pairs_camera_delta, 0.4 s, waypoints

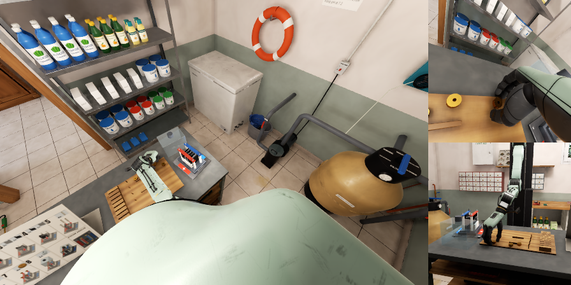R -427 151 1012, 0 57 82, -15 -81 57, 39, tips 19 27 148, 30 85 150, 9 85 150, -13 48 80. Base. Camera 940, 0 -58 -82

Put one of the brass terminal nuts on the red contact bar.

position x=+0 y=+0 z=+0 grip=-12 thumb thumb_x=+0 thumb_y=+6 thumb_z=+0 index index_x=+0 index_y=-7 index_z=+0 middle middle_x=+0 middle_y=-6 middle_z=+0 ring ring_x=+0 ring_y=+0 ring_z=+0 | base forward=+0 left=+0 turn_left=+0.0
